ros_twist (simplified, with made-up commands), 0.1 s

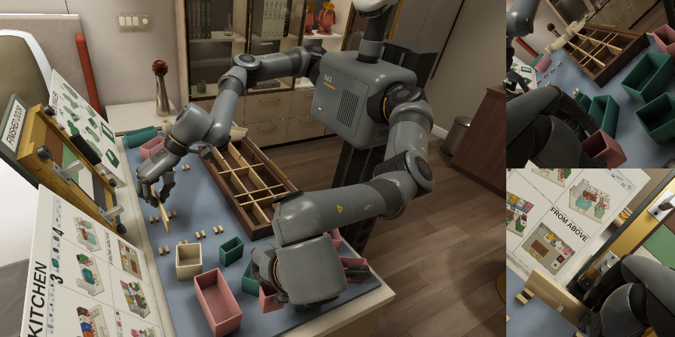R 742 84 116, 4 1 -100, 99 10 4, 0, tips 17 38 123, 24 55 124, 6 54 124, -14 43 56. L 603 432 132, 0 -1 -100, 14 99 -1, 25, tips 16 -25 123, 25 -67 125, 6 -67 124, -13 -42 60. Base. Camera 826 704 632, -41 -72 -56, -89 45 7

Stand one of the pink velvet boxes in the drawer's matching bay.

right_twist: {linear: {x: -0.130, y: -0.083, z: 0.009}, angular: {x: 0.03, y: 0.00, z: 0.65}}
right_gripper: {position: 0.000}
right_thumb: {thumb_x: 0.000, thumb_y: 0.000, thumb_z: 0.000}
right_index: {index_x: 0.000, index_y: 0.000, index_z: 0.000}
right_middle: {middle_x: 0.000, middle_y: 0.000, middle_z: 0.000}
right_ring: {ring_x: 0.000, ring_y: 0.000, ring_z: 0.000}
left_twist: {linear: {x: 0.000, y: 0.000, z: 0.000}, angular: {x: 0.00, y: 0.00, z: 0.00}}
left_gripper: {position: 0.010}
left_thumb: {thumb_x: 0.000, thumb_y: 0.000, thumb_z: 0.000}
left_index: {index_x: 0.000, index_y: 0.000, index_z: 0.000}
left_middle: {middle_x: 0.000, middle_y: 0.000, middle_z: 0.000}
left_ring: {ring_x: 0.000, ring_y: 0.000, ring_z: 0.000}
cmd_vel: {linear: {x: 0.000, y: 0.000}, angular: {z: 0.00}}
